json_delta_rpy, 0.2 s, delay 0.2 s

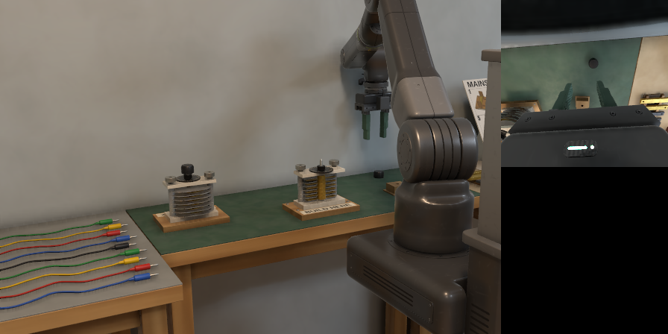R 639 -265 136, -1 1 -100, 2 -100 -1, 46. Base. Camera -826 749 494, 89 -38 -25, -40 -92 -3

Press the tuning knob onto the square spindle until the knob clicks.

{"arm": {"position": {"x": 1.8, "y": -3.9, "z": -30.1}}}
